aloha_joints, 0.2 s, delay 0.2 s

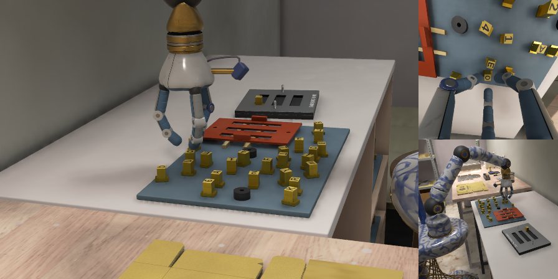R joints -25 36 -6 80 5 65 -53, 557 193 59, 0 1 -100, 33 94 1, 26, tips 0 -21 146, 18 11 147, -18 10 146. Torso joints 461. Base. Camera 165 1185 395, 32 -90 -31, -94 -33 -3
[-0.442, 0.620, -0.113, 1.393, 0.079, 1.132, -0.919, 0.18, 0.000, -0.021, 0.146, 0.018, 0.011, 0.147, -0.018, 0.010, 0.146, 0.461, 0.000, 0.000, 0.000]

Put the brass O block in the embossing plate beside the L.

[-0.439, 0.623, -0.112, 1.402, 0.082, 1.117, -0.919, 0.17, 0.000, -0.018, 0.146, 0.015, 0.009, 0.146, -0.016, 0.009, 0.146, 0.461, 0.000, 0.000, 0.000]
